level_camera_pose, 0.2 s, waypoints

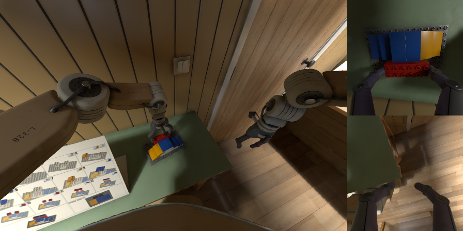R 322 473 243, 0 100 0, 100 0 0, 42, tips 0 -30 146, 0 29 146. L -67 560 349, 1 100 1, -87 2 -49, 89, tips 0 56 146, 0 -49 146. Base. Head 0 48. Camera 625, 0 74 67, 100 0 0
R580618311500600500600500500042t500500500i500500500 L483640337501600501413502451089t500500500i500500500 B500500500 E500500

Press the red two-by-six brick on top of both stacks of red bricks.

R580618311500600499600500500042 L483639337500600500413500451074t500470499i500541493 E500501
